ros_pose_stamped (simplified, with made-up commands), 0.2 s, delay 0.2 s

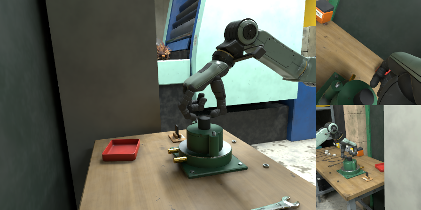R 692 92 938, -1 1 -100, 100 5 -1, 24, tips 22 26 129, 22 87 130, 8 52 90, -14 48 80. Camera 896 643 1110, -14 -97 -21, -99 15 -5
pose: {position: {x: 0.6920, y: 0.0917, z: 0.9380}, orientation: {x: -0.690, y: -0.724, z: -0.001, w: 0.006}}
gripper: {position: 0.0245}
thumb: {thumb_x: 0.0222, thumb_y: 0.0259, thumb_z: 0.1286}
index: {index_x: 0.0223, index_y: 0.0869, index_z: 0.1303}
middle: {middle_x: 0.0082, middle_y: 0.0521, middle_z: 0.0897}
ring: {ring_x: -0.0136, ring_y: 0.0483, ring_z: 0.0796}

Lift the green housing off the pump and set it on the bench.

pose: {position: {x: 0.6917, y: 0.0918, z: 0.9230}, orientation: {x: -0.690, y: -0.724, z: -0.001, w: 0.000}}
gripper: {position: 0.0171}
thumb: {thumb_x: 0.0222, thumb_y: 0.0309, thumb_z: 0.1286}
index: {index_x: 0.0233, index_y: 0.0819, index_z: 0.1303}
middle: {middle_x: 0.0082, middle_y: 0.0521, middle_z: 0.0891}
ring: {ring_x: -0.0136, ring_y: 0.0481, ring_z: 0.0790}
